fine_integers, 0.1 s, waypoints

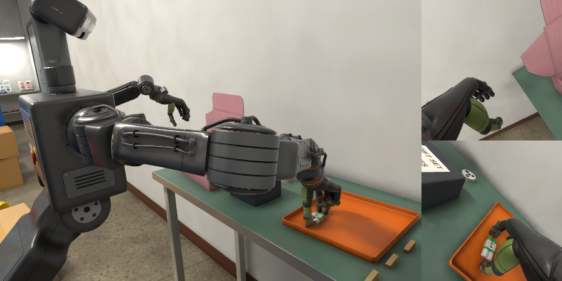R 493 -375 19, 0 0 -100, 98 21 0, 64, tips 15 7 125, 24 86 126, 6 86 125, -10 40 66, -21 39 59. L 541 372 166, 18 1 -98, -98 -6 -18, 50, tips 15 -15 124, 21 -79 125, 4 -80 125, -12 -80 122, -27 -82 109. Base. Camera -125 -833 435, 54 80 -26, 81 -58 -8
49265,-37502,1869,19756,24421,44,6391,1496,740,12460,2359,8631,12568,631,8630,12518,-988,4006,6645,-2146,3894,5941,54059,37213,16610,-21855,20658,-1871,4976,1501,-1466,12421,2099,-7891,12545,413,-7992,12489,-1241,-8022,12164,-2732,-8190,10922,0,0,0

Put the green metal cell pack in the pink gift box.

49269,-37494,1885,19758,24422,43,5457,1496,1140,12460,2359,8231,12568,631,8130,12518,-992,4011,6675,-2098,3900,5915,54043,37235,16605,-21857,20659,-1869,4949,1524,-1470,12410,2097,-7881,12515,411,-7973,12484,-1245,-8024,12161,-2713,-8237,10911,-2,3,0
